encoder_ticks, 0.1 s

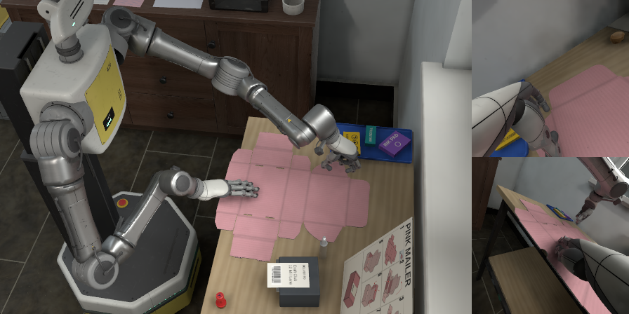R joints 11 32 -59 126 -6 -68 46, 452 -57 709, 13 7 -99, 88 46 15, 36, tips 32 110 94, 29 156 103, 4 169 106, -20 157 104. L joints 63 14 -51 54 34 -74 55, 811 68 784, -18 -2 -98, -97 -14 18, 26, tips 15 -22 122, 17 -80 123, 6 -47 80, -11 -44 72. Torso joints 666. Base. Camera 806 -1146 2259, -17 63 -76, 98 19 -6
2176,2413,1372,3482,1985,1274,2571,36,32,110,94,29,156,103,4,169,106,-20,157,104,2762,2206,1470,2657,2437,1211,2672,26,15,-22,122,17,-80,123,6,-47,80,-11,-44,72,666,0,0,2048

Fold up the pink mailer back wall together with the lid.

2171,2450,1370,3498,2019,1266,2569,45,28,94,112,30,153,106,6,157,118,-19,154,108,2764,2204,1470,2653,2438,1212,2671,26,15,-21,122,16,-80,123,6,-47,80,-11,-43,71,665,0,0,2048
